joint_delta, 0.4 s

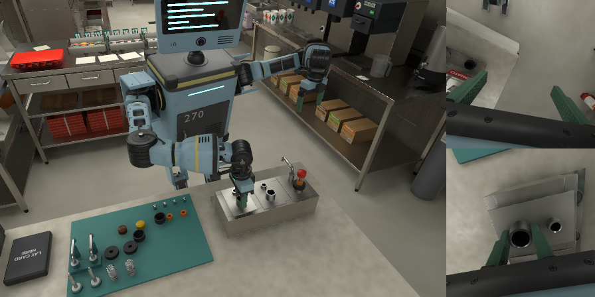R joints 102 23 -91 84 89 -86 -17, 522 -95 133, 4 4 -100, -97 22 -3, 36. L joints 133 75 -96 117 -71 108 -135, 342 383 297, 0 0 -100, 0 100 0, 110. Torso joints 502. Base. Camera 1089 -547 906, -67 44 -60, 54 84 2

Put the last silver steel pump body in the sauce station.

R498516501528500499511465 L500501500503501500502500 B500500500
